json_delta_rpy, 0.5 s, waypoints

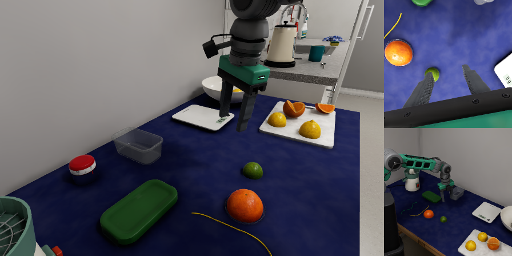R 140 -534 158, 0 -15 -99, 0 -99 15, 60. Camera 456 -169 388, -42 -77 -47, -87 49 -2

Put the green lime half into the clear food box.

{"arm": {"position": {"x": -46.0, "y": 48.0, "z": -89.9}, "rotation": {"roll": 8.3, "pitch": 0.2, "yaw": -2.4}, "grip": 0.66}}
